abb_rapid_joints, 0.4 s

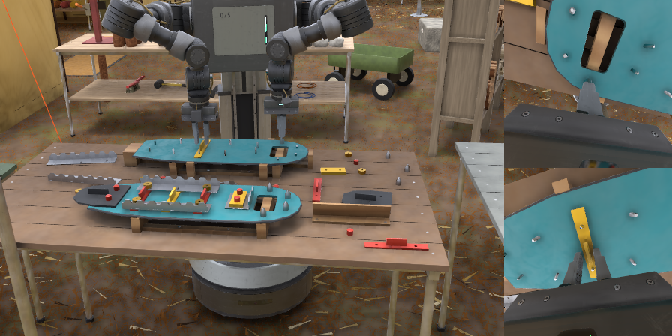R joints 104 20 -122 124 -61 -4 22, 413 -162 84, 0 0 -100, 21 98 0, 22. L joints 99 12 -112 123 -69 -4 10, 395 102 87, 0 0 -100, -15 -99 0, 0. Torso joints 729. Base. Camera 2108 -78 734, -91 4 -41, 6 100 -3
T_ROB_R: MoveAbsJ [103.7,19.8,-121.6,124.5,-60.8,-4.0,22.1], vmax, fine, tool0;
T_ROB_R: g_MoveTo 21.8;
T_ROB_L: MoveAbsJ [98.8,12.2,-112.1,123.3,-68.6,-3.6,10.2], vmax, fine, tool0;
T_ROB_L: g_MoveTo 0.0;
Set_torso [729.1];
Set_base [0.0,0.0,0.0];

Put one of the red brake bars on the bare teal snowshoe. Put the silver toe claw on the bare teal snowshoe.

T_ROB_R: MoveAbsJ [108.1,17.3,-118.7,109.2,-62.9,8.8,33.4], vmax, fine, tool0;
T_ROB_L: MoveAbsJ [103.8,17.0,-111.0,112.1,-69.4,6.1,-5.6], vmax, fine, tool0;
T_ROB_L: g_MoveTo 20.8;
Set_base [-0.1,0.0,0.0];
